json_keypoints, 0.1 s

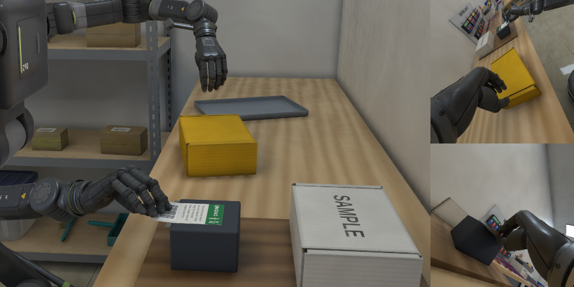R 471 -499 908, 81 -46 -37, 40 -2 92, 0, tips 16 42 124, 23 55 126, 4 53 124, -13 50 122, -27 50 110. L 515 138 983, 2 -9 -100, -25 96 -9, 18, tips 15 -30 124, 21 -64 126, 4 -64 125, -12 -64 122, -28 -66 109. Base. Camera 590 -1313 1302, -3 95 -32, 100 3 1
{"right": {"points": [373.5, -443.8, 952.0, 466.7, -498.4, 898.8, 474.8, -498.9, 917.1], "thumb": [15.5, 42.2, 123.8], "index": [22.6, 54.7, 126.4], "middle": [4.4, 53.1, 124.4], "ring": [-13.1, 49.5, 122.3], "little": [-27.3, 50.2, 109.6]}, "left": {"points": [512.4, 148.6, 1102.8, 509.9, 156.8, 981.5, 519.4, 120.0, 984.9], "thumb": [15.2, -30.4, 124.2], "index": [20.8, -63.5, 125.5], "middle": [4.3, -63.6, 125.2], "ring": [-12.4, -64.5, 121.8], "little": [-27.8, -66.5, 109.4]}, "base": [0.0, 0.0, 0.000]}

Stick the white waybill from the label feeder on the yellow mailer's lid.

{"right": {"points": [375.4, -443.3, 972.4, 468.5, -497.8, 918.9, 476.6, -498.3, 937.2], "thumb": [17.1, 61.4, 115.1], "index": [20.3, 40.0, 120.8], "middle": [4.7, 49.9, 123.2], "ring": [-12.1, 44.5, 120.3], "little": [-27.3, 50.1, 109.6]}, "left": {"points": [512.7, 148.6, 1102.6, 510.2, 157.1, 981.3, 519.9, 119.7, 984.7], "thumb": [15.3, -30.2, 124.2], "index": [20.9, -63.5, 125.5], "middle": [4.3, -63.6, 125.9], "ring": [-12.4, -64.4, 121.8], "little": [-27.7, -66.3, 109.4]}, "base": [0.0, 0.1, 0.000]}
